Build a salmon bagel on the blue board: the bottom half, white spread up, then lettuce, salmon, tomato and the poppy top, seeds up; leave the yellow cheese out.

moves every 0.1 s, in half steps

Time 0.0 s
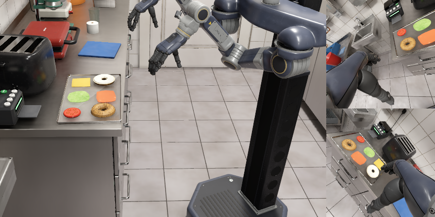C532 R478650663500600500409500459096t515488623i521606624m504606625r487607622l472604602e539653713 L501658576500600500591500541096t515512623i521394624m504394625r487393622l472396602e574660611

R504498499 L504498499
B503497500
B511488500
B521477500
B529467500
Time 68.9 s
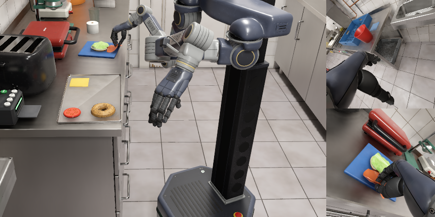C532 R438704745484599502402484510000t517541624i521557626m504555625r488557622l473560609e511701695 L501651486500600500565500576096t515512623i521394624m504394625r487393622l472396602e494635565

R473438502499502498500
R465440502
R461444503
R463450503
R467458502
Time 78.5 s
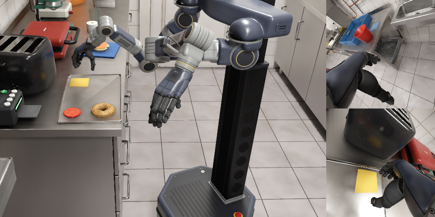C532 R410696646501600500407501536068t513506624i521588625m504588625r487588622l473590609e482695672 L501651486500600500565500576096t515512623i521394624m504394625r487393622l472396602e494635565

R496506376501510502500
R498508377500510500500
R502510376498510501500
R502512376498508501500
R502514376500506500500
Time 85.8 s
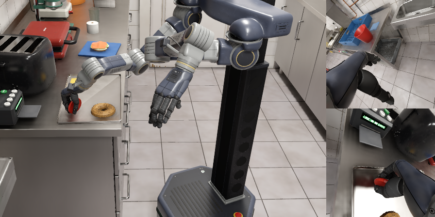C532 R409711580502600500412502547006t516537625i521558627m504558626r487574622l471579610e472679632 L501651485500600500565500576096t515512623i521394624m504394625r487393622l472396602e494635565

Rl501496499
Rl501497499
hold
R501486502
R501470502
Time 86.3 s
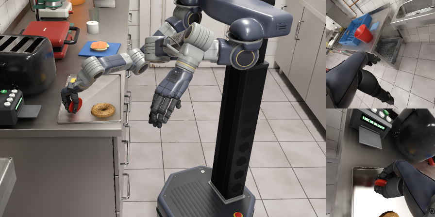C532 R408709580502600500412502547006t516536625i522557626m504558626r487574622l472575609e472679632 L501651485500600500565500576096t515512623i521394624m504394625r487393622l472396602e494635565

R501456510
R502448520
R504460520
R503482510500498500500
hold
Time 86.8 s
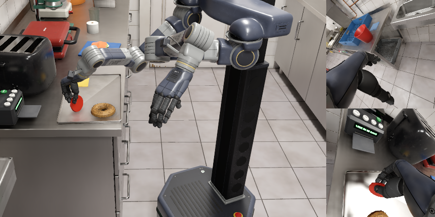C532 R409701583502600499411502546006t516536625i521557626m504558626r487574622l472575609e470677633 L501651486500600500565500576096t515512623i521394624m504394625r487393622l472396602e494635565

R502500501500500500500
hold
hold
R501498502
R501494504
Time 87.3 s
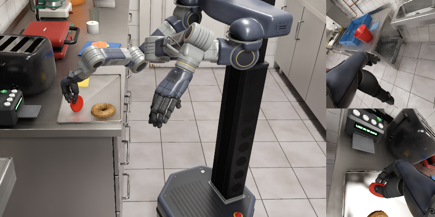C532 R409701583502600499412502547006t516536625i521557626m504558626r487574622l472575609e470677633 L501651486500600500565500576096t515512623i521394624m504394625r487393622l472396602e494635565

R502482508
R503474511
R502470514500502500500
R502474512
R502484506
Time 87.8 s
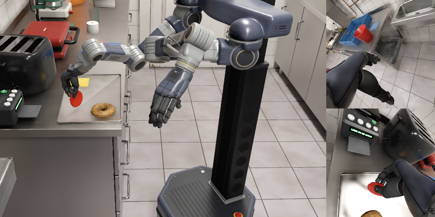C532 R409695585502600499412502548006t516536625i521557626m504558626r487574622l472575609e469676634 L501651486500600500565500576096t515512623i521394624m504394625r487393622l472396602e494635565

hold
hold
hold
R502492533e493508525
R502486568501500502500e492520550
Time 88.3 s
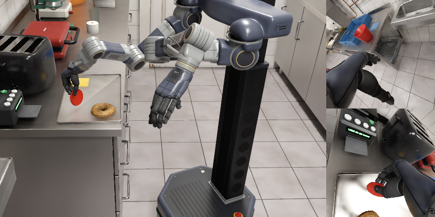C532 R409693590502600500412502547006t516536625i521557626m504558626r487574622l472575609e468676636 L501652485500600500565500576096t515512623i521394624m504394625r487393622l472396602e494635565

R504480601504498505500
R503474620504498507500
R503474629505498509500
R503474629505498511500
R505474626505498511500
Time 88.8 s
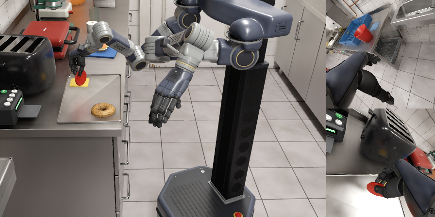C532 R409687623493600503411492545006t516536625i521557626m504558626r487574622l472575609e471686657 L501651486500600500565500576096t515512623i521394624m504394625r487393622l472396602e494635564

R505476628508498512500e526524578
R508482629508498512500e534526577
R512486628508498512500e546530570
R514490628508498514500e558534562
R514496628507498515500e568536552
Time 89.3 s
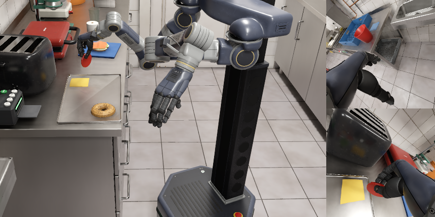C532 R410683659480598509412478542006t516536625i521557626m504558626r487574622l472575609e482694677 L501651486500600500565500576096t515512623i521394624m504394625r487393622l472396602e494635565

R516500627507498515500e573536543
R518498628508498514500
R518498628508498512500
R516500629505498511500
R516500629505498511500
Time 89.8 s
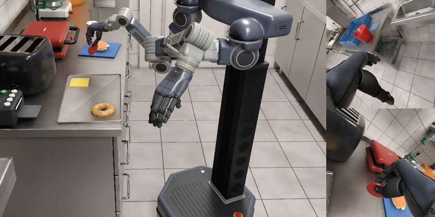C532 R413683694469594514415466539006t516536625i521557626m504558626r487574622l472575609e501702685 L501651486500600500565500576096t515512623i521394624m504394625r487393622l472396602e494635564

R516500629505498511500
R510498629505498509500e528498525
R502498629504500507500e515488537
R491498628501500504500
R481500623
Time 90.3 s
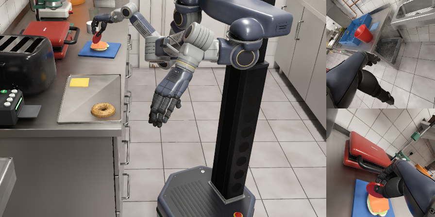C532 R412683730463592516416460537006t516536625i521557626m504558626r487574622l472575609e507701693 L501651486500600500565500576096t515512623i521394624m504394625r487393622l472396602e494635565

R475512604
R476526580
R486536544
R496538514
R502524499
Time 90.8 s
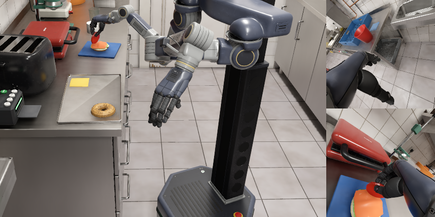C532 R408691745463592516416460537006t516536625i521557626m504558626r487574622l472575609e506698698 L501651486500600500565500576096t515512623i521394624m504394625r487393622l472396602e494635564

hold
R501498498
hold
hold
hold
R503496497
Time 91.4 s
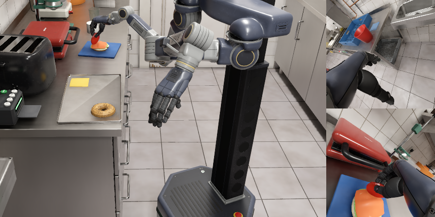C532 R408692745463591516416460537006t516536625i521557626m504558626r487574622l472575609e506698697 L501651486500600500565500576096t515512623i521394624m504394625r487393622l472396602e494635565

R503496495
hold
hold
hold
R501502504
R502504506
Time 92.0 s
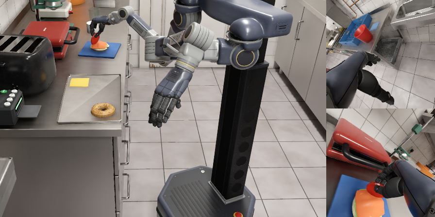C532 R408692745463592516416460537006t516536625i521557626m504558626r487574622l472575609e506698697 L501651486500600500565500576096t515512623i521394624m504394625r487393622l472396602e494635565

R509504502
R515504495
R520506492
R522506489
R515504493
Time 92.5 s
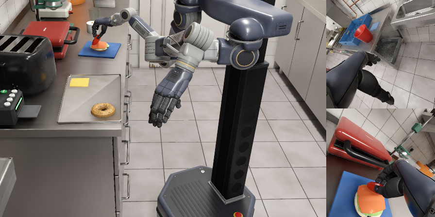C532 R411694744463591516416459537006t516536625i521556626m504558626r487574622l472575609e508700695 L501651486500600500565500576096t515512623i521394624m504394625r487393622l472396602e494635565

hold
R502498499
hold
Rt500494499i500504500m500503499
Rt499482499
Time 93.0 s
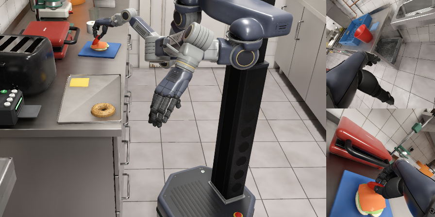C532 R412694744463591516416460537007t516536625i521557626m504558626r487574622l472575609e509701694 L501651486500600500565500576096t515512623i521394624m504394625r487393622l472396602e494635565

Rt496470500m500503500
Rt494464500
Rt495469498
Rt496475495
Rt497479493
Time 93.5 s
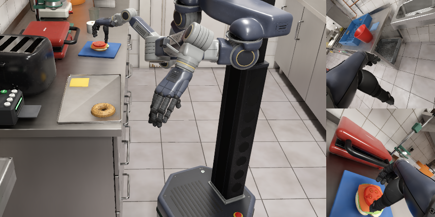C532 R412694744463591516416460537057t510488623i521560626m504561625r487574622l472575609e509700694 L501651486500600500565500576096t515512623i521394624m504394625r487393622l472396602e494635565

Rt498485494
hold
hold
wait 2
R504500499
hold
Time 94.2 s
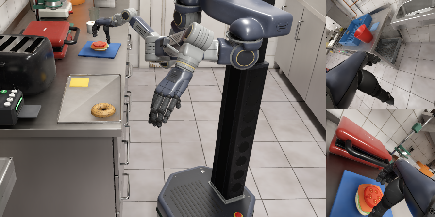C532 R412694744463591516416460537069t508477618i521560626m504561625r487574622l472575609e509701694 L501651486500600500565500576096t515512623i521394624m504394625r487393622l472396602e494635565

hold
hold
R513484496
R524470491
R526460490
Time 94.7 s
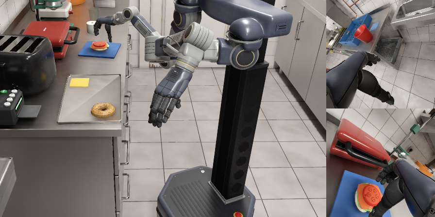C532 R415691742463591516416459537069t508477618i521560626m504561625r487574622l472575609e509701694 L501651486500600500565500576096t515512623i521394624m504394625r487393622l472396602e494635565

R522454491e501492516
R517444493e495486525
R511444495500500500500e487482527
R505462496
hold
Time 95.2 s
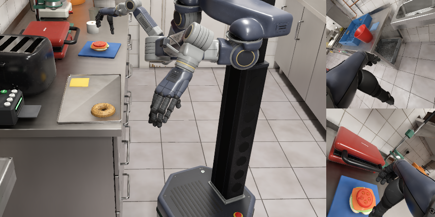C532 R417679741463591516416459537069t508477618i521560626m504561625r487574622l472575609e508697700 L501651486500600500565500576096t515512623i521394624m504394625r487393622l472396602e494635565

hold
hold
R509498468500496500500t507519507i494520500m501481473r502469474l506471485
R515498433501490498500t507523507m502483449r503467444l507462459
R518498402502482493500t505521505i494516499l505471452
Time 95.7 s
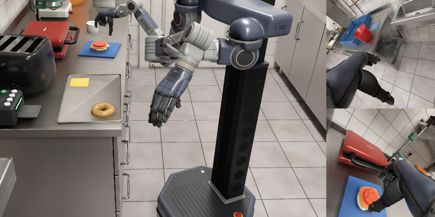C532 R419679732463592515414460532050t514495624i516578626m506541587r490540581l478540582e508699697 L501651486500600500565500576096t515512623i521394624m504394625r487393622l472396602e494635565

R521498383502476491500t502516501r501497471
R524498373501472489500t500512500
R524498372502468487500t500511500e501506489
R524498372502466487500t500503500i500495500e497500497
R524498373502464487500t501515499i502482497m500500497r500500498l500500498
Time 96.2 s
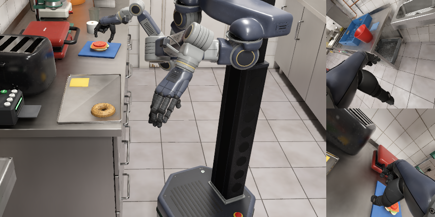C532 R426679697470595508405469506036t515510624i515577625m506544574r490540566l479539560e509702692 L501651486500600500565500576096t515512623i521394624m504394625r487393622l472396602e494635565

R524498372502460485500t500504500i500501500m500500499r500500499l500501500
R522498372502460485500t500502500r499500500l500500501
R522498372502460485500m500500502r500500501l500500501
R522500372502458485500m500500501e454482506
R524502372502460485500e451480502
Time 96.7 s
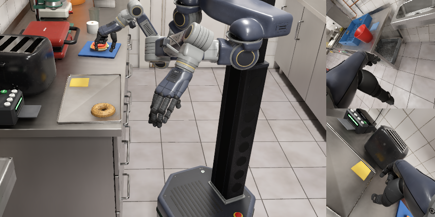C532 R432679662482598502407483468033t515514624i515580625m506544574r490540566l479539560e500699692 L501651486500600500565500576096t515512623i521394624m504394625r487393622l472396602e494635565

R524508373502460485500
R522518374502462485500
R521528377502464487500
R522538378501468489500
R520546381501470489500
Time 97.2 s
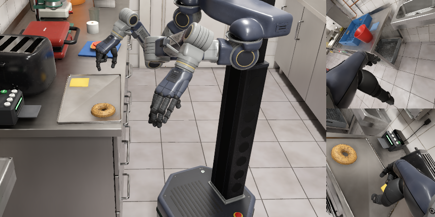C532 R438687628494600500421496439033t515514624i515580625m506544574r490540566l479539560e489697685 L501651486500600500565500576096t515512623i521394624m504394625r487393622l472396602e494635565

R521550383499474490500e483502465
R522550385500478492500e485500465
R521548391499486496500e488502460
R520544400500494500500
R514534423498498501500
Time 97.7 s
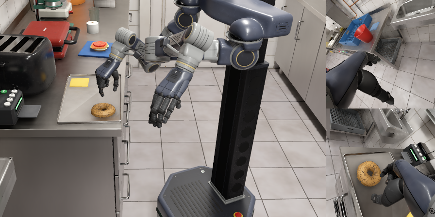C532 R444700598500600501431501428033t515514624i515580625m506544574r490540566l479539560e485697674 L501651486500600500565500576096t515512623i521394624m504394625r487393622l472396602e494635565

R510522449
R506510477
R503502495
hold
hold
hold
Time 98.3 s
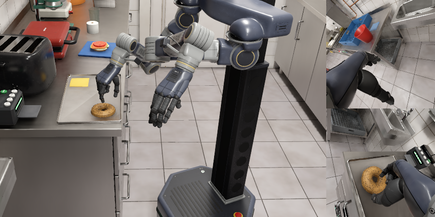C532 R445702593500600500431500428033t515514624i515580625m506544574r490540566l479539560e485697671 L501651486500600500565500576096t515512623i521394624m504394625r487393622l472396602e494635565

hold
R501498502
hold
hold
R501500502
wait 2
R502524501
R505548503
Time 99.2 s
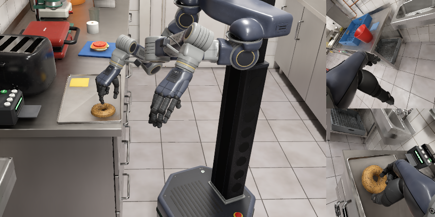C532 R444706594500600500431500428033t515514624i515580625m506544574r490540566l479539560e486698671 L501651486500600500565500576096t515512623i521394624m504394625r487393622l472396602e494635565

R505546503
R502530501
hold
R502504501
R502500501
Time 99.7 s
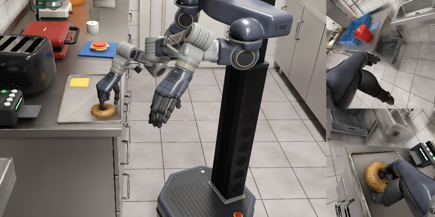C532 R445712594500600500431500428033t515514624i515580625m506544574r490540566l479539560e493702672 L501651486500600500565500576096t515512623i521394624m504394625r487393622l472396602e494635565

hold
Rt501508500i506495500
Rt502521501i506492502
Rt502521500i506492502
Rt502516499i503492501
Rt501508499i501489500
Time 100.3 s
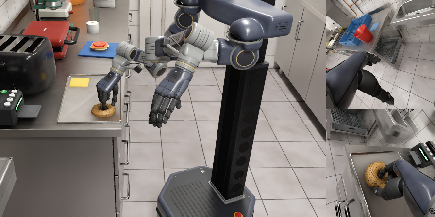C532 R445712594500600500431500428010t517533625i522572627m506544574r490540566l479539560e493702672 L501651486500600500565500576096t515512623i521394624m504394625r487393622l472396602e494635565

Ri500489499
Ri499488499
Ri499487498
Ri499488497
hold
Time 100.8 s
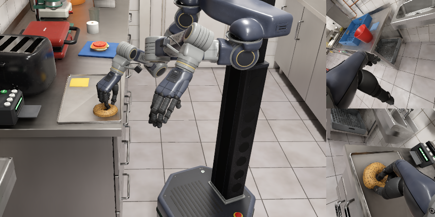C532 R445712594500600500431500428002t517534625i522558626m506544574r490540566l479539560e493702672 L501651486500600500565500576096t515512623i521394624m504394625r487393622l472396602e494635565

hold
R502484501
R501468502
R501448504e456474499
R500432508
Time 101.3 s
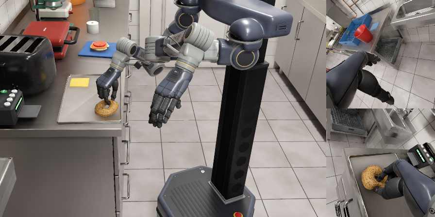C532 R445706594500600500431500428001t517534625i521556625m506544574r490540566l479539560e488699672 L501651486500600500565500576096t515512623i521394624m504394625r487393622l472396602e494635565

R500430513
R498438515
R501462510
R501488504502500499500
hold
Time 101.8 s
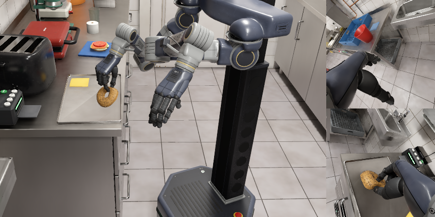C532 R444693597500600500431500428001t517534625i521556625m506544574r490540566l479539560e479693671 L501651486500600500565500576096t515512623i521394624m504394625r487393622l472396602e494635565

hold
hold
hold
hold
hold
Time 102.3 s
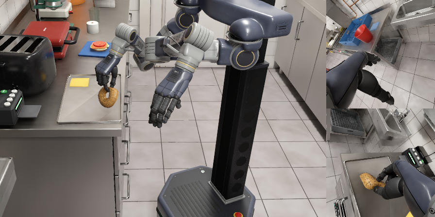C532 R444693597500600501431500428000t517534625i521556625m506544574r490540566l479539560e479693671 L501651486500600500565500576096t515512623i521394624m504394625r487393622l472396602e494635565

R497492532500504500500
R489486568500508500500
R484480599498514501500
R481476617500522500500e527506546
R481476625500528500500e525502549
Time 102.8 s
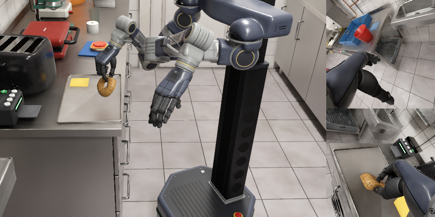C532 R440690616500600500423500436000t517534625i521556625m506544574r490540566l479539560e485695679 L501651486500600500565500576096t515512623i521394624m504394625r487393622l472396602e494635565

R480476627500532500500e526502544
R480478627502536499500e524500537
R478482628502538499500e523498535
R478486628502540499500e523498533
R478490628500542500500e522498531
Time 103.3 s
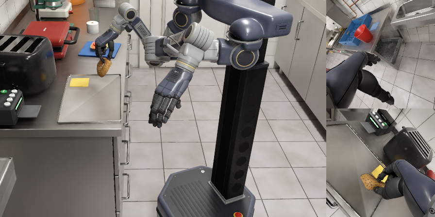C532 R434685652500600500406500466000t517534625i521556625m506544574r490540566l479539560e492696690 L501651486500600500565500576096t515512623i521394624m504394625r487393622l472396602e494635565

R480494627500542500500
R480498627502542499500
R478498628502542499500
R478498628501542502500
R480498627502540501500e511486530
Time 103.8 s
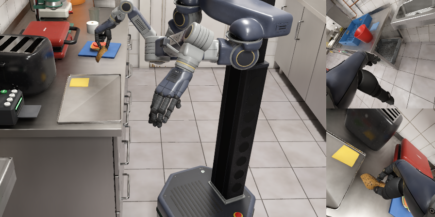C532 R427684687500600499400500505000t517535625i521555625m506544574r490540566l479539560e497695697 L501651486500600500565500576096t515512623i521394624m504394625r487393622l472396602e494635565

R480498627502536499500
R480498627500534500500
R480498627501532502500
R479498625502526501500
R478498626502522501500e495466537
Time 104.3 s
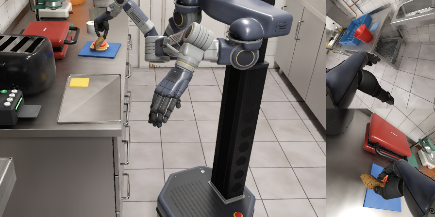C532 R421684722501600499406501535000t517535625i521555625m506544574r490540566l479539560e497689705 L501651486500600500565500576096t515512623i521394624m504394625r487393622l472396602e494635565

R478498626
R482504618502504501500
R493524580
R504546534
R512552505
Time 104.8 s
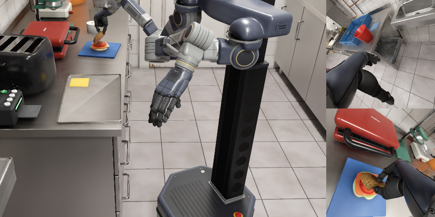C532 R417690748501600499409501541000t517535625i521555625m506544574r490540566l479539560e497684711 L501651486500600500565500576096t515512623i521394624m504394625r487393622l472396602e494635564

R517550493
R514546492501500502500
R511542495
R507524496
hold
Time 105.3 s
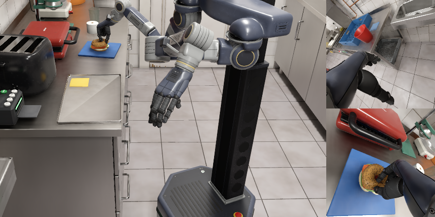C532 R420702747500600500409500541000t517535625i521555625m506544574r490540566l479539560e502691706 L501651486500600500565500576096t515512623i521394624m504394625r487393622l472396602e494635564

hold
hold
hold
hold
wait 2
R503496497t499485499i499508500
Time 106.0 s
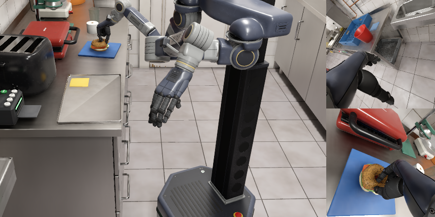C532 R420702746500600500409500541000t517535625i521555625m506544574r490540566l479539560e502691706 L501651486500600500565500576096t515512623i521394624m504394625r487393622l472396602e494635564

Rt498480499
Ri499508500
Ri500510501
Ri500511501
Ri500512500
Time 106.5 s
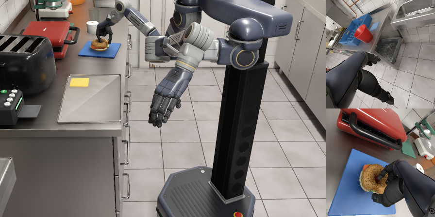C532 R420702746500600500409500541026t515515624i520569626m506544574r490540566l479539560e502691706 L501651486500600500565500576096t515512623i521394624m504394625r487393622l472396602e494635564

Ri500510500
Ri501506500
hold
hold
hold
R502480499
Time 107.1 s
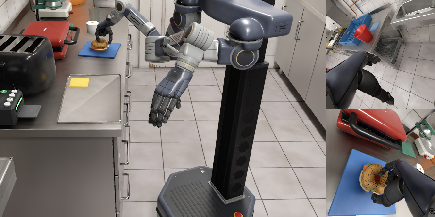C532 R420702746500600500409500541032t515514624i521578626m506544574r490540566l479539560e502691706 L501651486500600500565500576096t515512623i521394624m504394625r487393622l472396602e494635564

R504458499e493482519
R506438498e489472524
R511426497e485468526
R520418492e485468526
R529416487e489468524
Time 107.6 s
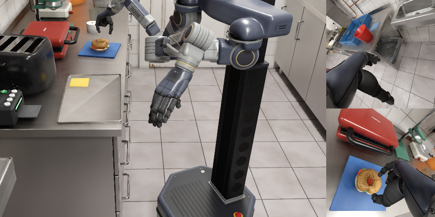C532 R422685745500600500409500541032t515515624i521578626m506544574r490540566l479539560e499684712 L501651486500600500565500576096t515512623i521394624m504394625r487393622l472396602e494635564

R538418482
R546422480
R550426479
R548430479
R540444481
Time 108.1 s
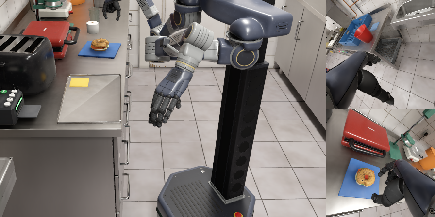C532 R434664740499600500409499541032t515515624i521578626m506544574r490540566l479539560e498677717 L501651486500600500565500576096t515512623i521394624m504394625r487393622l472396602e494635565

R529460487
R517478493
hold
hold
hold
